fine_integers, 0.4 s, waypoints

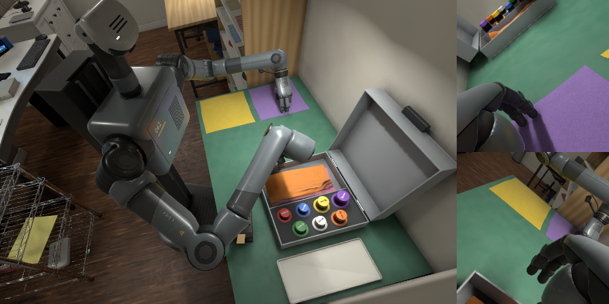R 468 27 893, 0 0 -100, -40 92 0, 56, tips 17 11 124, 27 83 125, 6 83 125, -13 40 67. L 462 440 779, -1 5 -100, -40 91 5, 77, tips 17 2 124, 28 -92 125, 6 -91 124, -13 -40 67. Base. Camera 476 -449 1599, -22 55 -80, 97 19 -13
46826,2677,89337,-6379,30761,-43,5564,1678,1053,12358,2683,8276,12468,560,8258,12487,-1312,4041,6689,46204,43999,77863,6471,-30698,-766,7691,1652,172,12382,2768,-9191,12519,560,-9148,12449,-1309,-4011,6697,0,0,0

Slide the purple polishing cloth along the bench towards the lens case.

46922,2650,89289,-6408,30753,-163,5577,1689,1034,12358,2724,8254,12466,560,8277,12489,-1333,4119,6590,47184,41777,77565,6442,-30624,-919,8353,1673,80,12385,2768,-9691,12419,560,-9991,12469,-1325,-4002,6697,3,1,-10
